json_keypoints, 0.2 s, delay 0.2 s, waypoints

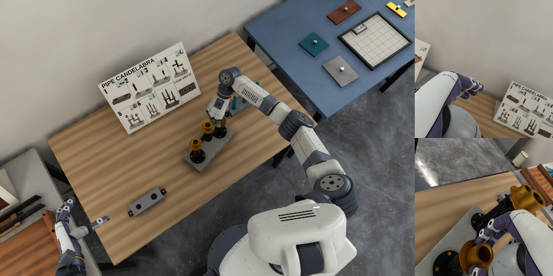R 576 -231 181, 0 0 -100, -41 91 0, 29, tips 15 24 124, 24 67 126, 6 69 125, -10 40 66, -22 39 60. L 460 342 531, 39 -76 -52, -89 -45 0, 96, tips 15 12 123, 21 -106 124, 4 -106 125, -13 -107 122, -28 -104 102. Base. Camera 147 131 1435, 29 -20 -93, -60 -80 -2
{"right": {"points": [575.2, -231.3, 300.7, 585.5, -253.2, 180.7, 565.7, -208.7, 180.7], "thumb": [15.2, 24.4, 124.5], "index": [24.2, 67.5, 125.7], "middle": [6.1, 68.7, 125.4], "ring": [-9.8, 39.9, 65.8], "little": [-21.5, 38.5, 59.8]}, "left": {"points": [413.3, 433.0, 593.7, 408.0, 315.6, 530.8, 511.3, 368.3, 530.7], "thumb": [15.0, 12.0, 123.1], "index": [21.1, -105.7, 124.2], "middle": [4.0, -106.2, 125.3], "ring": [-12.6, -106.9, 121.5], "little": [-28.1, -104.4, 102.2]}, "base": [0.0, 0.0, 0.000]}

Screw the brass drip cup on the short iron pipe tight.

{"right": {"points": [574.4, -230.7, 301.7, 581.5, -244.5, 181.7, 568.1, -216.2, 181.7], "thumb": [15.2, 29.4, 123.5], "index": [23.2, 63.5, 124.8], "middle": [6.1, 66.7, 124.4], "ring": [-10.0, 40.0, 64.2], "little": [-21.5, 39.5, 58.8]}, "left": {"points": [412.1, 433.3, 593.7, 406.7, 315.9, 530.9, 510.1, 368.5, 530.8]}, "base": [0.1, 0.6, 0.000]}
